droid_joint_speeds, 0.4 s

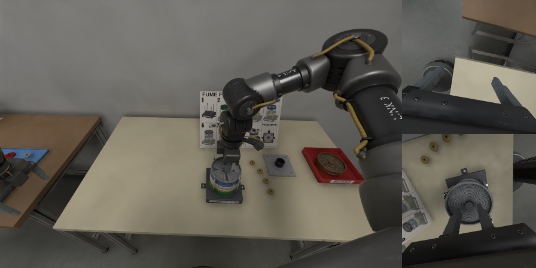R joints 106 28 -115 120 -68 4 -74, 450 -198 1021, 0 0 -100, -96 27 0, 36. L joints 108 57 -122 96 -72 8 21, 501 470 1012, 0 0 -100, 96 -28 0, 110. Torso joints 821. Base. Camera 130 -19 1520, 70 -17 -69, -24 -97 0

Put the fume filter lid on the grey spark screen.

[0.21, 0.50, -0.15, -0.05, -0.07, 0.14, -0.56, 0.49, 0.00, 0.00, 0.00, -0.01, 0.00, 0.00, 0.00, 0.00, -0.002, 0.000, 0.000, 0.000]
